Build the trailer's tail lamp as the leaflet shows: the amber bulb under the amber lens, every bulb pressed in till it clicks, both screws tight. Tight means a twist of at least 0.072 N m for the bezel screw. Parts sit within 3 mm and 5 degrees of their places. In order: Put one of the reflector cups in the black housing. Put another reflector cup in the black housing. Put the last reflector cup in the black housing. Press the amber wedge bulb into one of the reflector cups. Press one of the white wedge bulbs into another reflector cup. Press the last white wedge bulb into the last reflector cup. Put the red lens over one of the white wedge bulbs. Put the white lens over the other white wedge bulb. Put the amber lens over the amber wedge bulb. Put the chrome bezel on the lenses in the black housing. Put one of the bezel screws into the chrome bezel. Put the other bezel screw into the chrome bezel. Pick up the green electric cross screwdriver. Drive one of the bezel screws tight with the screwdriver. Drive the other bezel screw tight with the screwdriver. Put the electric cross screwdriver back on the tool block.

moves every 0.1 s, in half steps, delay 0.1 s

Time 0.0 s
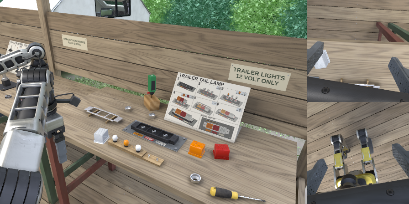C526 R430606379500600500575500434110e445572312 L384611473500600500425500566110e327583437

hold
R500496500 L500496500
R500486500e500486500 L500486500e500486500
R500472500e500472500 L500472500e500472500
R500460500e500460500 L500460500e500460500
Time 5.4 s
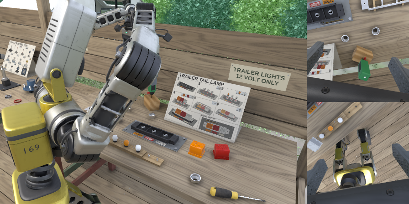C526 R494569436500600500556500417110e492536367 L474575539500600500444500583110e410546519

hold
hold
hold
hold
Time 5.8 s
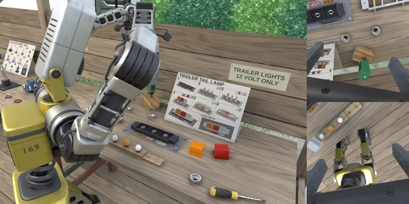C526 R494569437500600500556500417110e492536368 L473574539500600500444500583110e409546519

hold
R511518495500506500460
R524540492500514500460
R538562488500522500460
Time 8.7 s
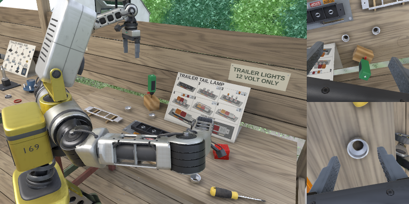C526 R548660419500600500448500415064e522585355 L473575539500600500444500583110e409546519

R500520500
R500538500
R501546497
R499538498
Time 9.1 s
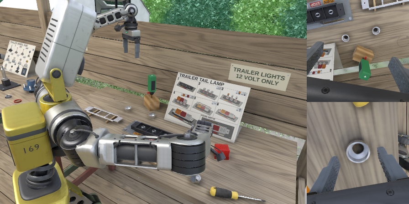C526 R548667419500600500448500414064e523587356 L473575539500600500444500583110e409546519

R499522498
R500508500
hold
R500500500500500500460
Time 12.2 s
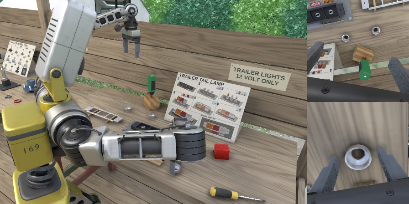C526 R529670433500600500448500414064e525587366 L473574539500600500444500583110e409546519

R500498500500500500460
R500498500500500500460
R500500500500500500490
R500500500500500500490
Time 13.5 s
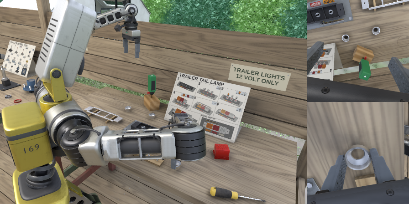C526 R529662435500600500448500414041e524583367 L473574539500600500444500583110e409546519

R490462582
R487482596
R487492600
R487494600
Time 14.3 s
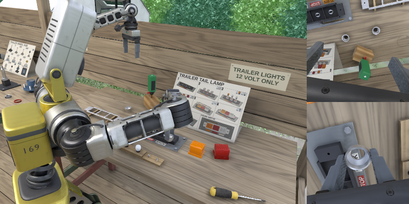C526 R523655476499600499448499414041e519584406 L473574539500600500444500583110e409546519

R489504587
R491518572
R496532543
R499536517
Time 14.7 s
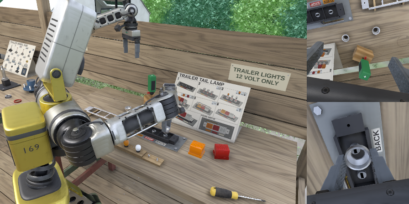C526 R521659491499600499448499414041e511589421 L473575539500600500444500583110e409546519

R504526502
R502510499
hold
hold
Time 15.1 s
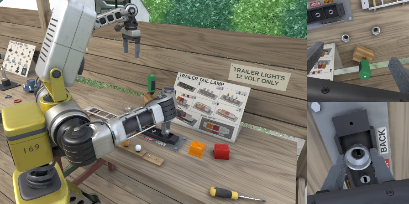C526 R521662491500600500448500414041e511591422 L473574539500600500444500583110e409546519

hold
R500504500
R499508498
R499510498
R500510500
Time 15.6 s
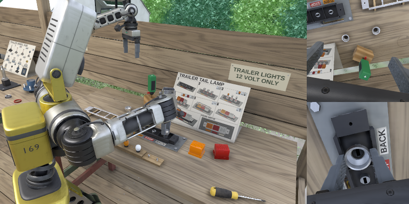C526 R521663491500600500448500414041e511592422 L473575539500600500444500583110e409546519

R500512500
R500512500
R500512500
R500510500
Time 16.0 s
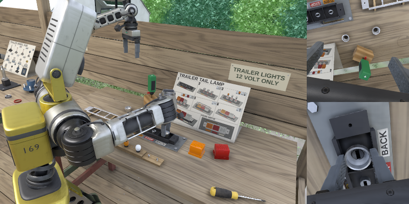C526 R521666491500600500448500414041e511593422 L473574539500600500444500583110e409546519

hold
hold
hold
R500500500502500499514
hold
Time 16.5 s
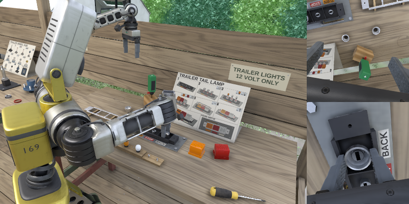C526 R521666491500600500448500414049e511593422 L473575539500600500444500583110e409546519

hold
hold
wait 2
R499480498 L497522507500492500460
R500460493 L495548515500484500460e480524529
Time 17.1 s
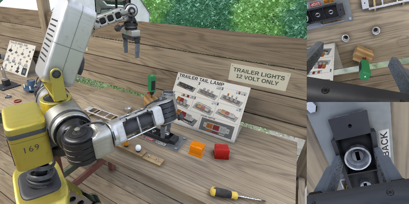C526 R521665491500600501448501414055e512592421 L473576540500600500442500582095e409546520

R505456466 L492574524500478500469
R509468435 L490590530500472500500
R511482413 L490600532500468500500e472544541
R512494403 L490602532500468500500
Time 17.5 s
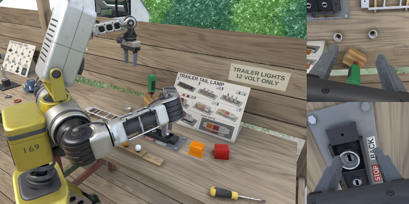C526 R523658479501600501448501414055e518585409 L471594545500600500428500569064e403554528

R512500405 L490602532500468500500e478550537
R510502411 L490600532500468500500e483554537
R508502429 L490602532500468500500e485560536
R507502451 L488602534500468500500
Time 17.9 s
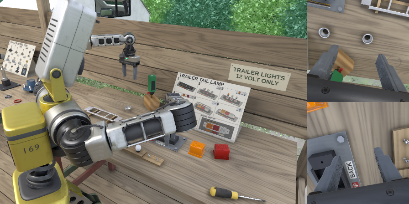C526 R525658461500600501448501414055e523582391 L469616552500600500413500550064e399566536

R503500475 L490602532499468498500e489552524
L491602534500468500500e494554520
L489602535500466500500
L490600532502466499500
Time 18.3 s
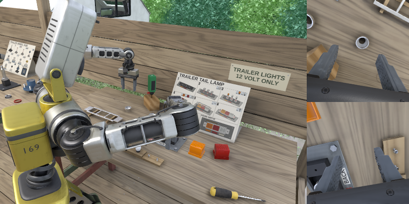C526 R525658458500600501448501414055e524582388 L467638560500600500404500527064e398577540

L489598531502468499500
L490592530500472500500e504546510
L492574524500478500500e503542508
L495552518500484500500
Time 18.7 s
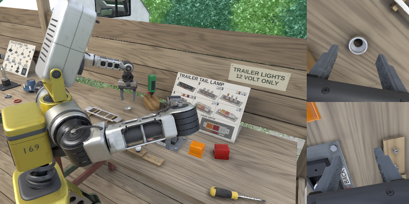C526 R525658458500600501448501414055e524582388 L465657566499600500400499507064e399586542

L498526508502490499500
L499510503
hold
hold
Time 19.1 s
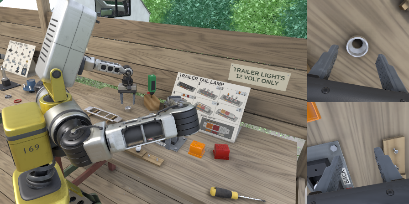C526 R525658458500600501448501414055e524582388 L464661567500600500400500502064e399587542

L500518500
L502536499
L500544500
L501536502
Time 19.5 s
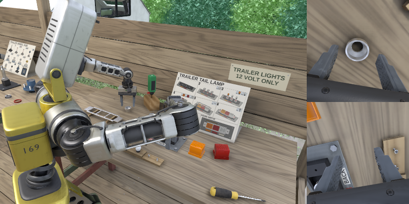C526 R525658458500600501448501414055e524582388 L465667567500600500400500502064e400590543

L501522502
hold
hold
L499500498500500500460
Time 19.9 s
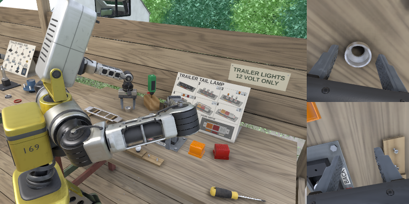C526 R525658458500600501448501414055e524582388 L465670567500600500400500502064e401591543

L500500500500500500460
L500500500500500500460
L500500500500500500490
L500500500500500500490
L500500500500500500490
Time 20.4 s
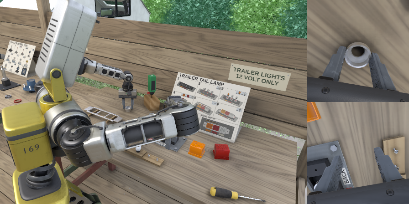C526 R525658458500600501448501414055e524582388 L465670567500600500400500502041e401591543

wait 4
L501478497500496500500
L503456493500490500500
L511446479500480500500
L517450463500472500500
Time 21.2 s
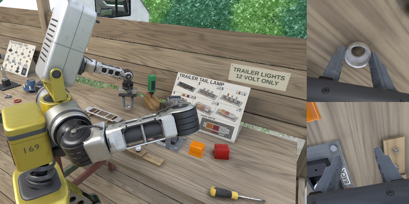C526 R525658458500600501448501414055e524582388 L465664566500600501400500497041e400588542

L525466446500468500500e510470494
L530482434498466501500e519476493
L534492427498464501500
L533494425499464498500
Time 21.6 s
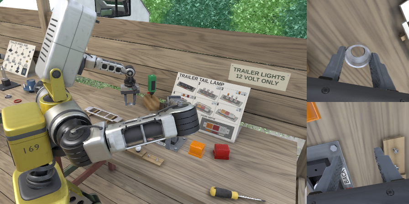C526 R525658458500600501448501414055e524582388 L471658554499600500404499473041e403583541

L533494425499464498500
L534494427500464500500
L536496426500464500500
L535496424500464500500
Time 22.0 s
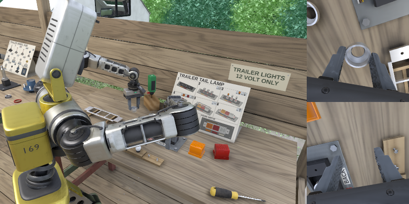C526 R525658458500600501448501414055e524582388 L478656538500600500414500449041e410581539

L533494425499464498500e542480481
L534494427499464498500
L533494425500464500500
L533496428500466500500
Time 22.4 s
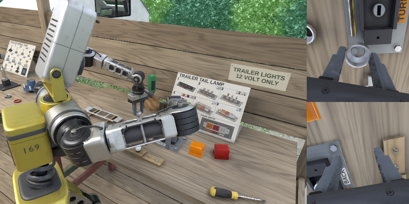C526 R525658458500600501448501414055e524582388 L485655522500600500431500428041e419577535

L527506438500470500500
L521520451498474501500
L514532473497484499500
L507536489499494498500
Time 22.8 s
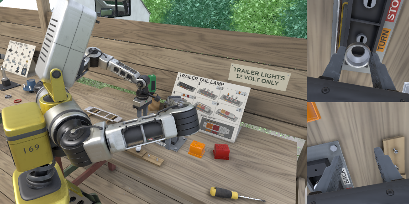C526 R525658458500600501448501414055e524582388 L491658510499600500447500415041e427578531

L501526497
hold
hold
hold
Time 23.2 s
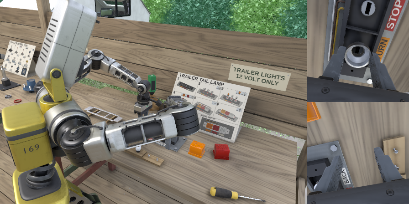C526 R525658458500600501448501414055e524582388 L491662509500600500448500415041e428579531

L500502500
L501506502
L501508502
L500510500
L500512500
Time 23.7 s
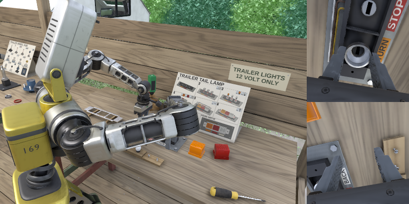C526 R525658458500600501448501414055e524582388 L491664509500600500448500415041e428580531

L500512500
L500512500
L500512500
hold
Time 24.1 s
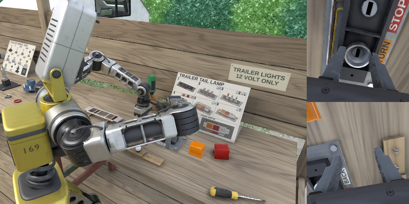C526 R525658458500600501448501414055e524582388 L491666509500600500448500415041e429582531

hold
L500502500501500502514
hold
hold
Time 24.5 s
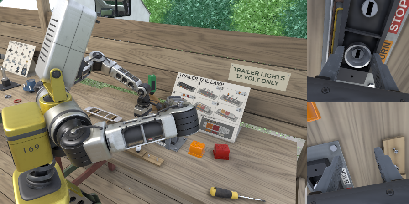C526 R525658458500600501448501414055e524582388 L491666509499600500448500415055e429582531

hold
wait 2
R510500486e500492488 L499478503
R521500470 L503460508500502500500
R529500456 L510458527499512498500
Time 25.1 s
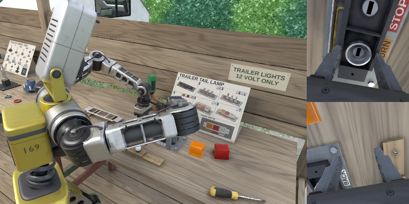C526 R527658455500600501448501414055e524581386 L491662510500600500447500415055e428580531

R533502451 L516472549500522500510
R529500456 L522488569500530500500
R520500468 L526502578500532500500e507516500
R511500484 L527508585500534500500
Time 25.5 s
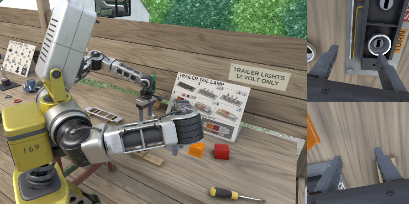C526 R533658446500600501448501414055e525582377 L496659523500600500432500427065e428582532

L529508583500534500500
L526506578500534500500
R500500500 L524506572502532499500
L520506558502524499500
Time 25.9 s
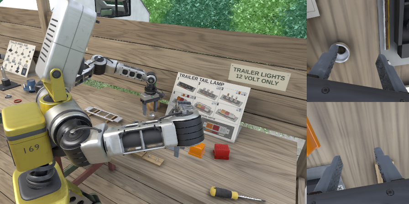C526 R534658445500600501448501414055e525582377 L501660540500600499416499445065e432588530

L514504541502516499500
L507502522502510499500
hold
L501500502500500500500
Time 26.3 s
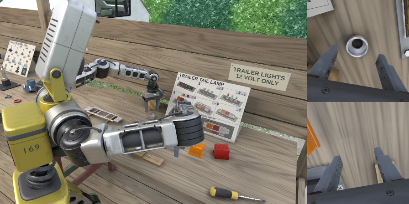C526 R534658445500600501448501414055e525582377 L503661546500600500412500453065e434591529

hold
hold
L500518500
L500536500
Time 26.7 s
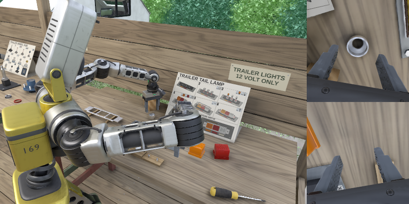C526 R534658445500600501448501414055e525582377 L503662546500600500412500452065e435592529

L500544500
L501538502
L500522500
L502508499
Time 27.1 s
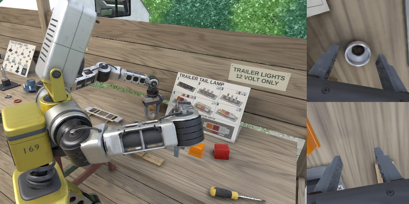C526 R534658445500600501448501414055e525582377 L503670546500600500412500452065e436596528

hold
L500500500500500500460
L500500500500500500460
L500498500500500500460
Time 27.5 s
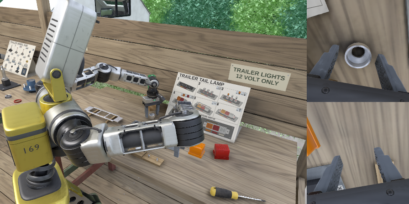C526 R534658445500600501448501414055e525582377 L503670546500600500412500452041e436596528

L500500500500500500490
L500500500500500500490
L500500500500500500490
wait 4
L499480498500498500500
L500458493500494500500
